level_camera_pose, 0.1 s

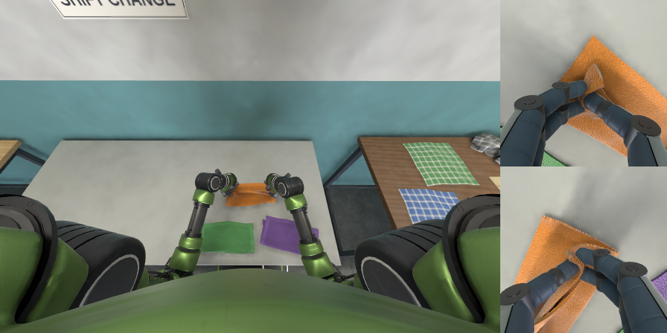R 109 799 313, 0 100 5, 59 4 -81, 0, tips 0 -14 143, 12 0 146, -12 1 145. L -100 800 318, 1 100 5, 81 -4 59, 0, tips 0 8 144, 12 -5 147, -12 -5 146. Base. Head 0 60. Camera 1657, 0 87 50, 100 0 0
R527700328500600505559504419000t500500500i500500500m500500500 L475700330501600505581496559000t500500500i500500500m500500500 B500500500 E500500

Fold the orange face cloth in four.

R528704331500600501558501418000t500529483i500475485m500478486 L475705332500600501581499559000t500469480i500526484m500526485
